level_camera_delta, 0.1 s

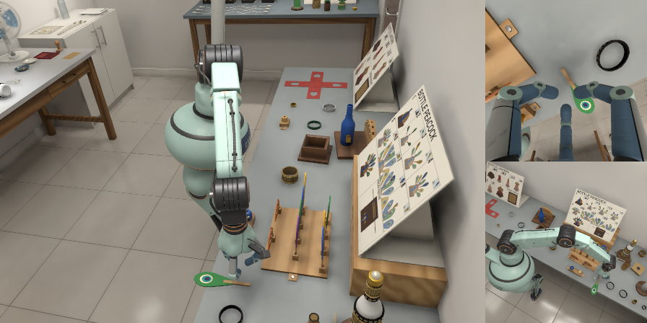R -67 801 632, -1 100 0, -95 -1 -30, 26, tips 0 -21 132, 18 11 133, -18 10 133. Base. Camera 1650, -4 59 81, 100 8 0

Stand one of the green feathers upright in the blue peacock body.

R500500500500500500509t500493506i506504506m494504506
